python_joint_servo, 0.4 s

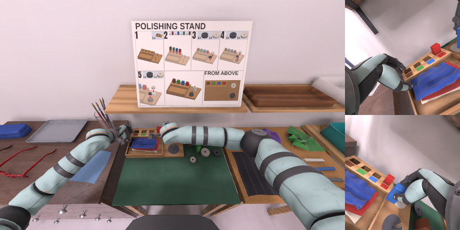R joints 71 24 -75 91 46 -86 123, 537 47 122, 15 20 -97, 99 -6 14, 15, tips 14 23 104, 18 50 105, 4 51 105. L joints 21 46 -22 111 47 -66 67, 522 235 114, 17 -27 -95, -98 -6 -17, 37, tips 13 -15 105, 18 -64 105, 3 -64 106. Torso joints 252. Base. Head 0 37. Camera 141 1 642, 72 0 -69, 0 -100 0
right.servo_j([1.235, 0.415, -1.311, 1.594, 0.805, -1.505, 2.140])
right.gripper.move(0.015)
right.move_thumb(0.014, 0.023, 0.104)
right.move_index(0.018, 0.050, 0.105)
right.move_middle(0.004, 0.051, 0.105)
left.servo_j([0.375, 0.807, -0.385, 1.930, 0.814, -1.151, 1.163])
left.gripper.move(0.037)
left.move_thumb(0.013, -0.015, 0.105)
left.move_index(0.018, -0.064, 0.105)
left.move_middle(0.003, -0.064, 0.106)
torso.move(0.252)
base.move(0.000, 0.000, 0.000)
head.move(-0.002, 0.650)

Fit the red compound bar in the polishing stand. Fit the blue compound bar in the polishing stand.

right.servo_j([1.303, 0.187, -1.323, 1.298, 0.788, -1.431, 2.103])
right.gripper.move(0.000)
right.move_thumb(0.015, 0.047, 0.095)
right.move_index(0.017, 0.032, 0.098)
right.move_middle(0.004, 0.044, 0.102)
left.servo_j([0.347, 0.854, -0.362, 1.940, 0.849, -1.116, 1.135])
left.move_thumb(0.012, -0.015, 0.105)
torso.move(0.251)
